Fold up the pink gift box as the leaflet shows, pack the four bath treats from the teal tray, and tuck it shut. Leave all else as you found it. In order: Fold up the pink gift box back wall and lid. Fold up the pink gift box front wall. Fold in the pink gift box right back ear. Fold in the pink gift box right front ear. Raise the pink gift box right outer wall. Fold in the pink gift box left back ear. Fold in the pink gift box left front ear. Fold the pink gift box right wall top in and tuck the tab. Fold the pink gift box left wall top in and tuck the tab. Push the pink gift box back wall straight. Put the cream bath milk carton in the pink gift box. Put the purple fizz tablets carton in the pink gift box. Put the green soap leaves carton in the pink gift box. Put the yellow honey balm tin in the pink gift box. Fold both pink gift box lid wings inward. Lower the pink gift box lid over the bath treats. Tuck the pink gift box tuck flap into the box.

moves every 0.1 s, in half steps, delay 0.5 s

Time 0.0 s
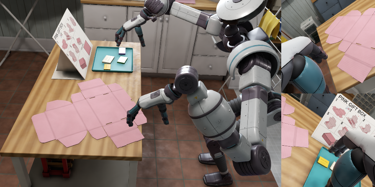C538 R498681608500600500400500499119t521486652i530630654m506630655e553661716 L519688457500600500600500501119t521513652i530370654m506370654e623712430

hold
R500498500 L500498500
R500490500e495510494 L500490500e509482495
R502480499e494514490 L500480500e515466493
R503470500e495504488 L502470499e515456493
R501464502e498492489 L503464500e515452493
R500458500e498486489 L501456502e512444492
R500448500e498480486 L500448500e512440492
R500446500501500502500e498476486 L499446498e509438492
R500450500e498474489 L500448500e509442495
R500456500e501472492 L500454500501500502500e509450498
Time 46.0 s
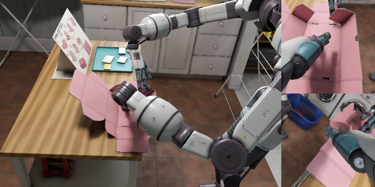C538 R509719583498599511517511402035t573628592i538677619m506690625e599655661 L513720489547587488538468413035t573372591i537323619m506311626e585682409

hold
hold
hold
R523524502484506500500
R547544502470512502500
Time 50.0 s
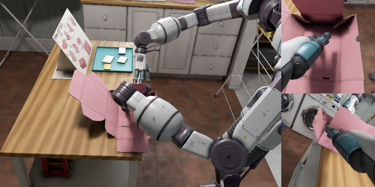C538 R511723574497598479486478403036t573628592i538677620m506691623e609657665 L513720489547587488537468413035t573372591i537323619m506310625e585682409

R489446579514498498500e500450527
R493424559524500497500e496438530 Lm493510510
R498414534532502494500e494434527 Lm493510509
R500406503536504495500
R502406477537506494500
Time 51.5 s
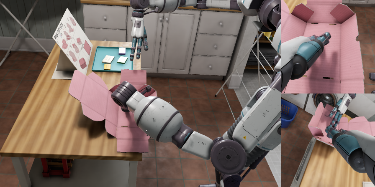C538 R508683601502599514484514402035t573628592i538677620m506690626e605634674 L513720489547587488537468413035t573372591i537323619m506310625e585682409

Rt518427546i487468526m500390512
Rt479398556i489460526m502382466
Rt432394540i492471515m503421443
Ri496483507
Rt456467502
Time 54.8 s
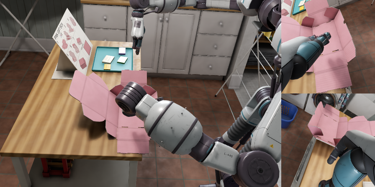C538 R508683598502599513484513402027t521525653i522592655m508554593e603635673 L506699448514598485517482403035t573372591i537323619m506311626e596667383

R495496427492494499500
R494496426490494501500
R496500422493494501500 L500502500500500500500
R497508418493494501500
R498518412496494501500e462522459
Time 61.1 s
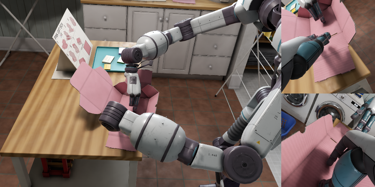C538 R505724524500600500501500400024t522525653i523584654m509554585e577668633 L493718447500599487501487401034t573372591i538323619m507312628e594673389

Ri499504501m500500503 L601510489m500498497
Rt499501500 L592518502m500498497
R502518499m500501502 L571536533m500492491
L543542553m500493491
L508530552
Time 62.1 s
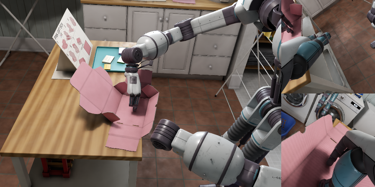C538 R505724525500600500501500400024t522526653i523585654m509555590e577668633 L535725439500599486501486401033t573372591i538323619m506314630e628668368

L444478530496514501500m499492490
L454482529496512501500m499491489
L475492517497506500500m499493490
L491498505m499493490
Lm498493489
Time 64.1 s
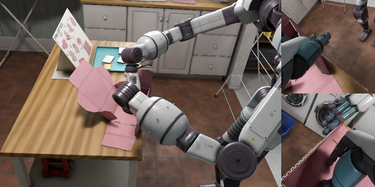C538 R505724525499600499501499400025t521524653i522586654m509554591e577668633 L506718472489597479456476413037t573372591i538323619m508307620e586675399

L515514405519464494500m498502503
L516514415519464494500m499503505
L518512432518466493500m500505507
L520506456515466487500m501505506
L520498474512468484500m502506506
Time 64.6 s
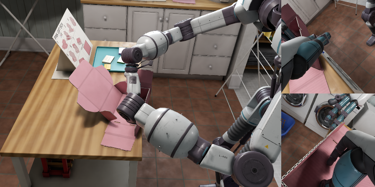C538 R504724524499600499501499400025t521525653i522586655m509554591e577668633 L511717454496599487480487403037t573372591i538323619m502306620e603673384

L519494489510470481500m504500500
L520492496510470481500m504498497
L521490500510470481500m503497496
L520488501510470481500
L518486503511470480500
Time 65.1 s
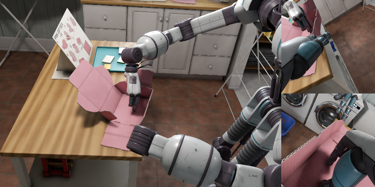C538 R505724524499600499501499400025t521525653i522586655m509554591e577668633 L517719437506600504511504401034t573372591i538323619m502312628e618672374

L515486508513470481500
L510488515513470481500
L501488520514472480500
L491492526517474480500
L482498531521476482500
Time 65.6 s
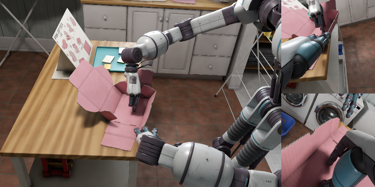C538 R505724524500600499501499400025t521525653i522586655m509554591e577668633 L523716437521596517539508408035t573372591i538323619m506311626e626671371

L473504536524478482500
L463506537525478481500
L458508537525478481500
L455508534524480482500
L451508529524480482500
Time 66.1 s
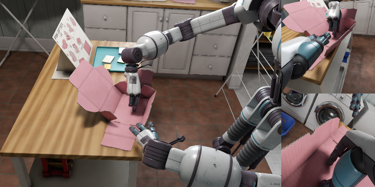C538 R505724524499600499501499400025t521525653i522586655m509554591e577668633 L524712443531588537563510423035t573372591i538323619m506311626e629675373

L449510526525478483500
L446512523527478482500
L446512520525480481500
L442510516524480482500
L442514513525478483500
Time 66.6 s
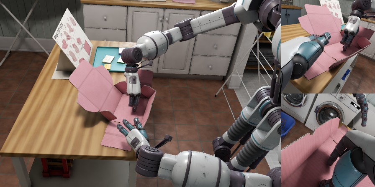C538 R505724524500600499501499400025t521525653i522586655m509554591e577668633 L515712454536570562579513440035t573372591i538323619m506311626e624684383

L441516509525478483500
L451516505521482484500
L473510502
L492504499502496499500
hold
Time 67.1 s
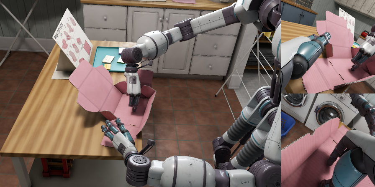C538 R505724524500600499501499400025t521525653i522586655m509554591e577668633 L500714460532546583591510459035t573372591i538323619m506311626e617692395

L500502500
hold
hold
L500504500
L500506500
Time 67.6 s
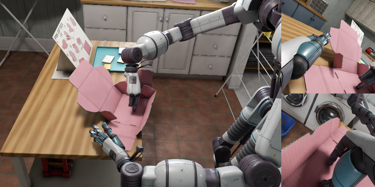C538 R505724524500600499501499400025t521525653i522586655m509554591e577668633 L491715461526533591595507470035t573372591i538323619m506311626e614694400

hold
hold
R504510499 L502504490492510507500
R504506499 L506508479483520514500
R503504500 L505506475479524518500
R503504500 L506506476479524518500
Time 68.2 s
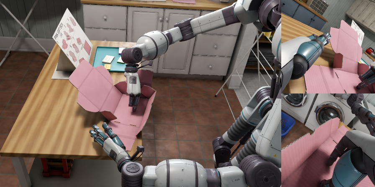C538 R505724524500600499501499400025t521525653i522586655m509554591e577668633 L492716461526533591595507470035t573372591i538323619m506311626e614695401

L504504478479524518500
Ri500503500m500500502 L504506478479524518500
Ri499504500 L502504477479524518500
L502502477479524518500
L500500479479526518500
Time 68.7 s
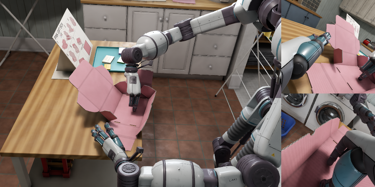C538 R505724525500600499501499400024t521526653i522587655m509554591e577668633 L493718457534546582589512456035t573372591i538323619m506311626e609690398

Ri499503500 L497498479479526518500
L497498481478524517500
L497496481478524517500e476468484
Ri499503500 L496494483479524518500
Rt501499500i500503500 L493490482479524518500
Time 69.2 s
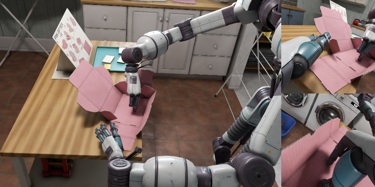C538 R505724525500600500501500400025t521527653i522589655m509554593e577668633 L494719450540567563574517435035t573372591i538323619m506311626e601683395

L493490485479524518500
L493488485479524518500
L494490490480524517500
Ri499501501 L492492491482524519500
L492500494483524520500
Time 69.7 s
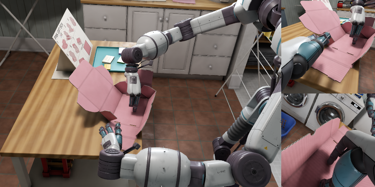C538 R505724525500600500501500400025t521527653i522590654m509554593e577668633 L493718444538584538555513417035t573372591i538323619m506311626e595676392

Ri499500501 L489510496486524523500
L487528501488526523500
L484540503493526525500
L484546506495526525500
L485548507497524524500
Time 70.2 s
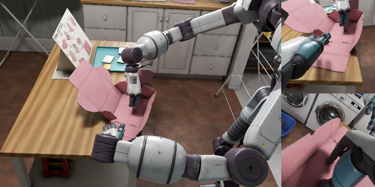C538 R505724524500600500501500400026t522526653i522591655m509554593e577668633 L491716440528595514533504406035t573372591i538323619m506311626e590670390

Ri500500499 L490546506497518518500
L493540504496510511500
L496532501
Rt499500500 L498526501
L500516500500500500500m500501502
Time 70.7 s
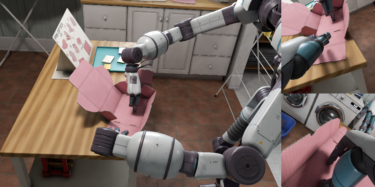C538 R505724524500600499501499400026t522526653i522590655m509554593e577668633 L486725440507600502509501400035t573372591i538323619m506311626e589672393

L501512502m499502502
Lm499502503
Lm500503504
Rt500501500i500499500 L501506502
R501504502 L510504499m500504506
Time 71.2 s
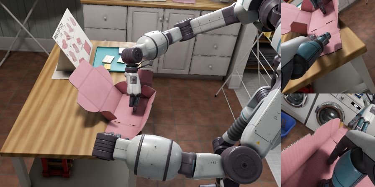C538 R505724524500600500501500400026t522526653i522590654m509554593e577668633 L485733440500600501503501400036t573372591i538323619m507309623e590675395

R503504503i500499501 L523504496m500505506
R505504503 L537506491m501504505
R505504503 L549506489m503503504
R505504503 L553506488m504504505
R504504505 L552506489m505504505
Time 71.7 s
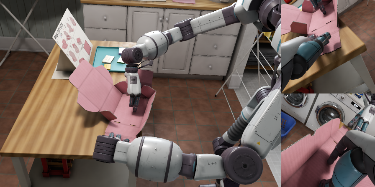C538 R505724524500600500501500400026t521526653i522590654m509554593e577668633 L485733440499600503503503400036t573372591i538323619m506308623e591675394

R504504505 L542504490m505505506
L530504495m506505506
L517504498m505506507
Ri500499499 Lm505506507
Lm505507507
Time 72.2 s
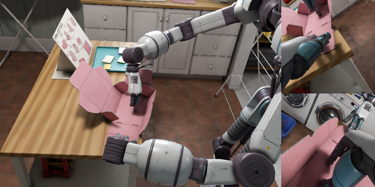C538 R507724525500600499501499400025t521527653i522589655m509554593e578668634 L495734438499600502503502400037t573372591i538323619m503307622e601676387

R500504503 Lm505508508
Rt500499500 Lm505509509
R498496501 L503510497
R498490501 L505512496m503509509
R498488501 L516512494
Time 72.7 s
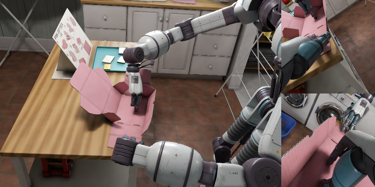C538 R507724525500600499501499400025t521527653i522590655m509554593e579668635 L500733438499600502504502400036t573372591i538323619m505308623e605676385

R500494500i500501500 L529510491
L536510487m503508509e526490478
L536510487e526488475
L535510488493502498500m503508509
L533510490m503510511
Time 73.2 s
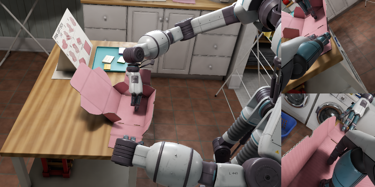C538 R507723526500600500501500400025t521526653i522589654m509554593e578667635 L501734438499600503503503400036t573372591i538323619m507309623e606676384

L523508493m503510511
Lm503510512
Lm503510512
hold
R499502498 Lm503511511
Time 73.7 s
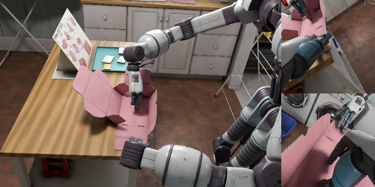C538 R507722526500600500501500400026t521526653i522590654m509554593e578667635 L509734435499600503504503400036t573372591i538323619m506309623e614675378

R500510497500504500500 Lm503512512
R500516494500508500500 Lm503511511
R495512497 L500512497m503509509
R487504498 L495512497
R482506500 L492512497m503510509
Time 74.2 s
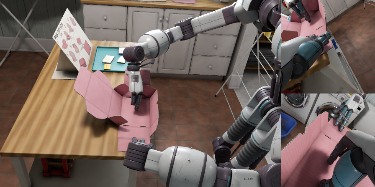C538 R507722526500600500501500400026t521526653i522590654m509554593e578667635 L510734435499600504504504400035t573372591i538323619m506310626e615674378

R482508500 L490510498
R487516501e496498495
R494526500t498501501i499501501 L497506497m498511511
R496528501 L499490496m497510511
L497472497
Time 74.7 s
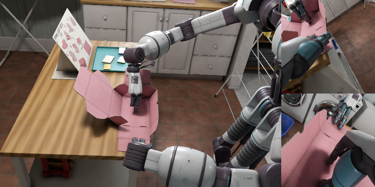C538 R506724525500600500498500400026t522526653i522589654m509554593e578668634 L510734435499600504503504400035t573372591i538323619m508310625e613675379

Rt497501500 L495460497m498507508
Rt496502500 L493456498m498501501
R497530503 L494470500m499493493
Rt495503499i498503500 Lm500491491
Lm500493492
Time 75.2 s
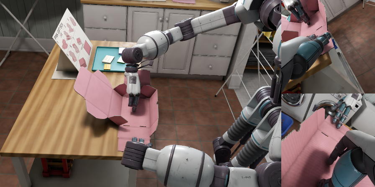C538 R504724525500600500498500400026t523526654i522589655m509554593e577667633 L509731435499600503502503400033t573372591i538323619m508315630e612673378

Rt495502499i499503501
Rt495503499i499503501
Rt494503499i498504501
L493500501
L492500499
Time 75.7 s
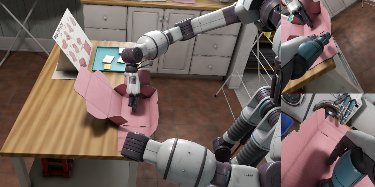C538 R505724525501600500498500400026t523525654i522589654m509554593e577667633 L509724434500600500503500400034t573372591i538323619m506312628e612671377

Rt495503500i498505501
L494502500
hold
hold
Ri498505501 L519484491489498499500
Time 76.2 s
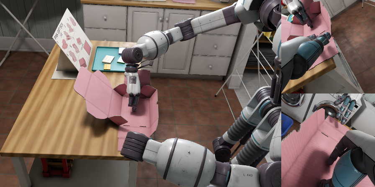C538 R505724525500600499498499400025t521526653i522588655m509554593e577668633 L509724434500600500503500400035t573372591i538323619m506311626e611671377

L546468486477498498500
Ri498506500 L577472488479504500500
L594494501489510499500
Rt497501500 L590514528
Ri498506500 L570526553500506497500
L524524558
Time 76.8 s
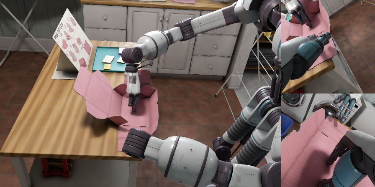C538 R504724525500600499498499400024t520527653i522588655m509554593e577667633 L514720433500600492504492400035t573372591i538323619m506311626e614668373

Rt498500500i498506501 L477512549
L442502534502504499500m500500501
Ri498506501 L429494525500508500500
L426488525497512500500
Rt498499500 L428486530496514498500m499500500
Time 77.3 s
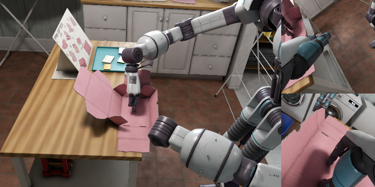C538 R505724525500600500498500400024t520527653i522590654m509554593e577667633 L534722441499599486498486401035t573372591i538323619m506311626e625666367

L432486541494516500500m497499498
Ri498507501 L438488548493518501500
Rt499499500 L446492557493522501500m497498497
L454496563493524504500
L465500570493526504500
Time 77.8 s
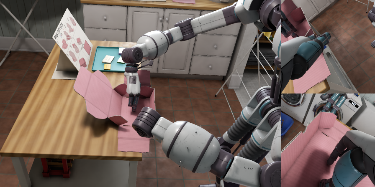C538 R504724525500600500498500400024t521527653i522589654m509554593e577667633 L518720449498599485489485402034t573372591i538323619m508312628e608671379

Rt499499501 L478506572493528501500
Ri498508501 L492514573496530501500m500499499
L503518561498524501500
L508512503504500499500m501500500
Rt499498500 L511500443507476496500i500499500
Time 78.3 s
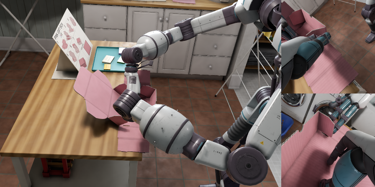C538 R504724525500600499498499400025t521527653i522589654m509554593e577667633 L505717464492598480468478408035t573372591i538323619m505311626e589672394

Rt499497500 L512498407512466495500m501501501
Rt498496500i498506501 L515500405515466495500i500501502
L518506405517466496500i500501501
L521510405520468496500
L522512412519468494500
